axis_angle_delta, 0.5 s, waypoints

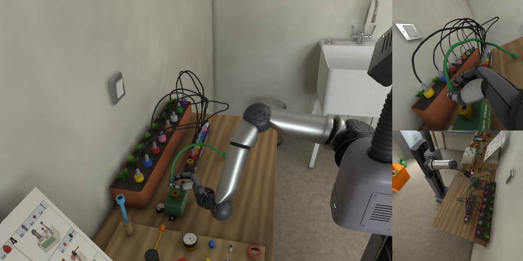R 608 -67 111, 99 4 -12, 5 -100 6, 10, tips 15 26 105, 21 48 106, 3 49 105, -8 36 46. Base. Camera 327 625 808, 22 -80 -56, -97 -23 -5

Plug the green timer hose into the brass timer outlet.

position: -1.1 0.9 -0.3; rotation: -0.97 0.14 0.17 9.0; gripper: 0.0; thumb: 0.1 2.8 -1.2; index: -0.4 -1.4 -0.6; middle: 0.1 -1.2 -0.6; ring: 0.0 -0.1 0.1
base: 0.0 0.0 0.0
